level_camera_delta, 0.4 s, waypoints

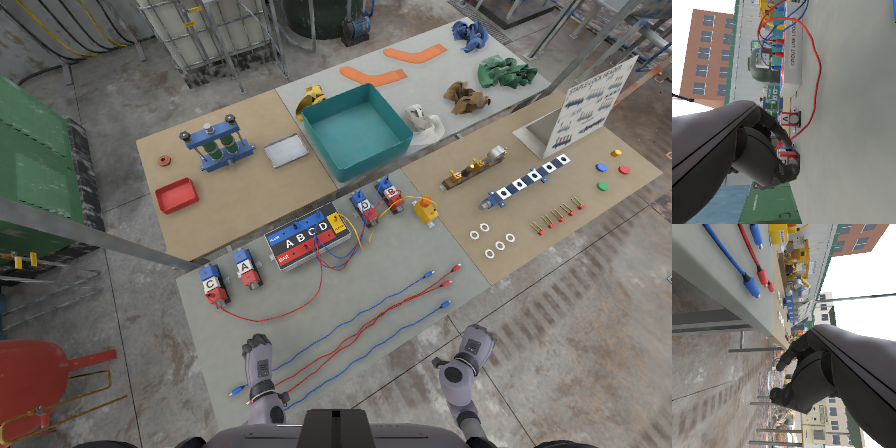R 487 846 -81, 77 64 -2, 22 -24 95, 13, tips 15 27 124, 22 66 126, 5 44 74, -11 40 66, -27 38 59. L -271 825 -96, -69 64 34, -24 24 -94, 13, tips 15 -27 124, 22 -66 126, 5 -43 74, -11 -40 66, -27 -38 59. Base. Head 0 69. Camera 893, 0 93 36, 100 0 0

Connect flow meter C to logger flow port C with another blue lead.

R500499501500500500499t500500500i500500500m500500499r500500499l500500500 L500500500500499500501t500499500i500499500m500500500r500500500l500501500 B495499537
